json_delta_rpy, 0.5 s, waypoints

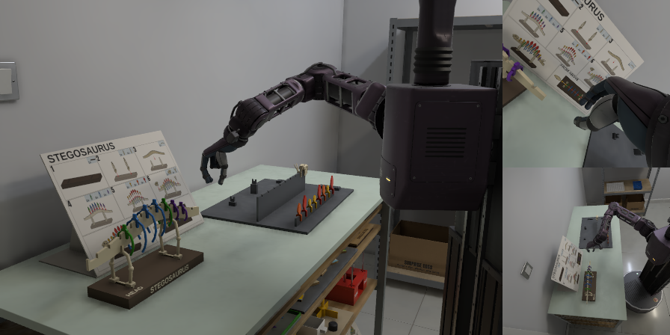R 490 -294 168, 3 -1 -100, 90 -43 3, 21, tips 13 21 105, 20 55 105, 5 55 105, -8 33 55, -18 33 50. Base. Camera 342 908 474, 4 -97 -22, -100 -4 0

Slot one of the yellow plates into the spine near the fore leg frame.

{"arm": {"position": {"x": -141.8, "y": -131.1, "z": -32.3}, "rotation": {"roll": 0.4, "pitch": 0.9, "yaw": 0.6}, "grip": 0.19, "thumb": {"thumb_x": 0.0, "thumb_y": 4.2, "thumb_z": 0.0}, "index": {"index_x": 1.0, "index_y": -1.2, "index_z": 0.0}, "middle": {"middle_x": 0.0, "middle_y": -2.3, "middle_z": 0.0}, "ring": {"ring_x": 0.0, "ring_y": 1.0, "ring_z": 0.0}, "little": {"little_x": 0.6, "little_y": -0.2, "little_z": -0.8}}, "base": {"forward": 0.0, "left": -0.2, "turn_left": 0.0}}
